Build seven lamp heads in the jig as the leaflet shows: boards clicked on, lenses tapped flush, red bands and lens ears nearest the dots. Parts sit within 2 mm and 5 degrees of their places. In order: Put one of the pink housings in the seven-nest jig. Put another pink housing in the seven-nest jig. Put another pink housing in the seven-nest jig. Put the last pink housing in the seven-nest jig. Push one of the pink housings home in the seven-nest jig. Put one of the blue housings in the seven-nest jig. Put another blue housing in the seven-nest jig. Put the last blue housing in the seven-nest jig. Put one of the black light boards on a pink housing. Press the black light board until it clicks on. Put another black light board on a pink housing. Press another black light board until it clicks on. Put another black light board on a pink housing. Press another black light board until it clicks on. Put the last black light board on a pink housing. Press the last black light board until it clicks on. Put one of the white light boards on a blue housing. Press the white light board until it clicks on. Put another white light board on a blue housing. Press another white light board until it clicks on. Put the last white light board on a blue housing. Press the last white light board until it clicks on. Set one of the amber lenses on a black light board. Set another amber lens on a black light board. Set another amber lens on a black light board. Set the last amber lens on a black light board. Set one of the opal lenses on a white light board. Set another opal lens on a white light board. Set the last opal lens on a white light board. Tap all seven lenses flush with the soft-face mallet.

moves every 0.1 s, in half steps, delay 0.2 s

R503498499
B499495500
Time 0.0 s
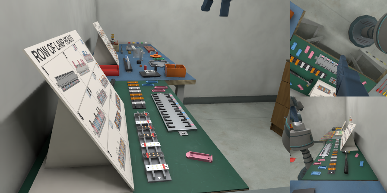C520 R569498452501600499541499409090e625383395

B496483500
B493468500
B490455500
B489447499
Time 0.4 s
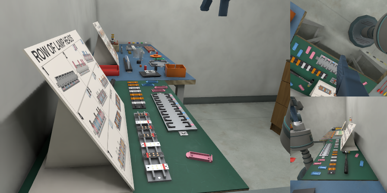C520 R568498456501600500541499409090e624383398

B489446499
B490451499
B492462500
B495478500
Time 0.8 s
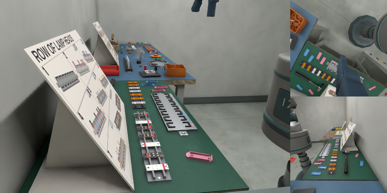C520 R563498478501600499540499409090e620383418

hold
hold
hold
hold
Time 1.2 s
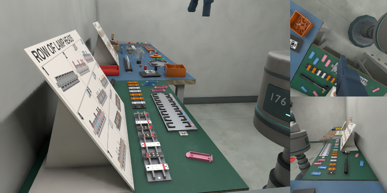C520 R562498485501600499540499409090e618383427

hold
hold
hold
R486506496499502497460
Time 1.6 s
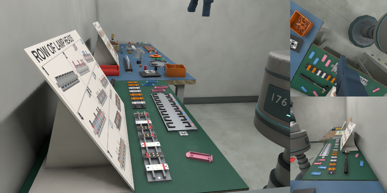C520 R562498486501600499540499409090e618383428

R465518495496506494460
R429538493491512490460
R400554491488518487460
R379570487485522484463
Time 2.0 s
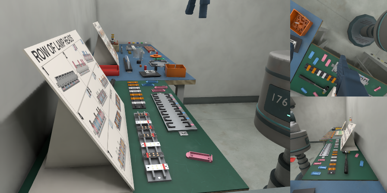C520 R555502485505600496536495407064e610386433

R373576485484522484500
R390576486485520486500
R415570489488516489500
R451552492492510497500
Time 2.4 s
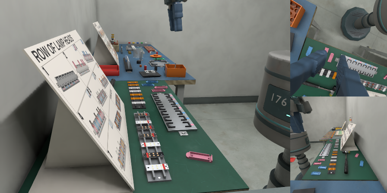C520 R532515483515598486522482404027e590397444

R480532496
R498512498
hold
hold
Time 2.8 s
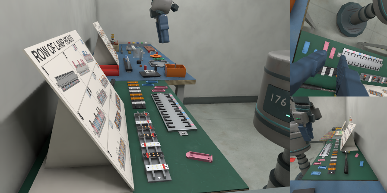C520 R523526482518596480515477404027e576410450

R502498500500500500500
hold
hold
hold
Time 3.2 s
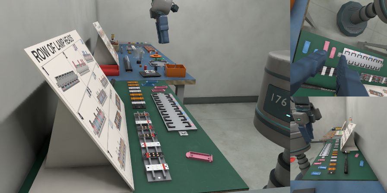C520 R522526482518596480515477404027e576410450

hold
R504494498
hold
R504494498
R504496498
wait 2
R502500498
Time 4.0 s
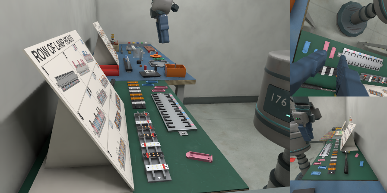C520 R523525482518596480515477404027e577410450

R502506498e498514502
R502518498e498526502
R504532498e498538502
R504542500e496546504
R504552500e493552505
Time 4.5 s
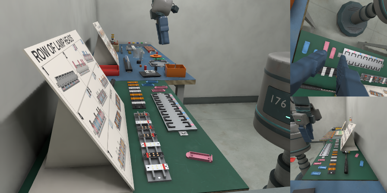C520 R523528482518596480515477404027e577412450

R502550498e494550503
R502544498e496548502
R502538498e498546502
R504540498e498546502
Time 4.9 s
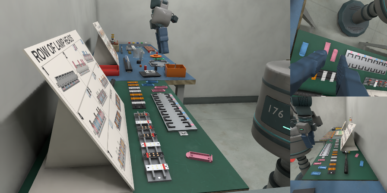C520 R523539482518596480515477404027e576423450

R502538498e498546502
R502540500e498546502
R502540500e498546502
R504540498e498546502
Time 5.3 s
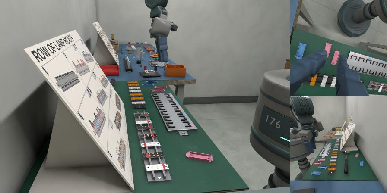C520 R523547482518596480515477404027e576430450

R502540498e498546502
R502538498e498546502
R502538500e498546502
R502540498e498546502
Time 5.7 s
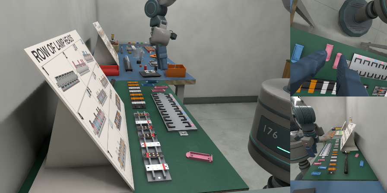C520 R523556482518596480515477404027e576439450

R502540498e498546502
R502538498e498546502
R504530500e502542500
R502520500e502534500
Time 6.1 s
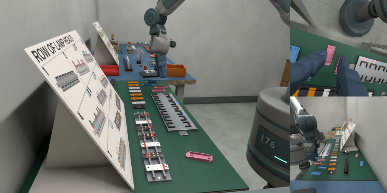C520 R523565482518596480515477404027e576448450

hold
hold
hold
hold
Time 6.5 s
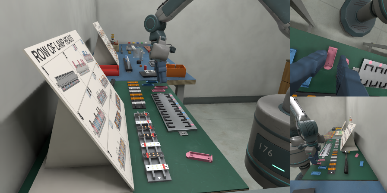C520 R523570482518596480515477404027e577454450

hold
R502504498
R502512500
R502524500
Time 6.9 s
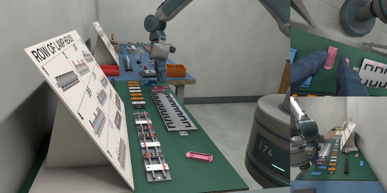C520 R523569482518596480515477404027e577454450

R504530500
R504528498
R502518498
hold
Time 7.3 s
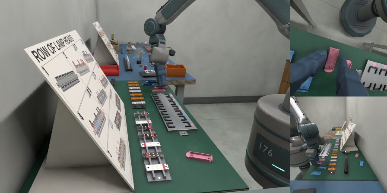C520 R523574482518596480515477404027e575456451

R502504498
R502504498498498500491
hold
hold
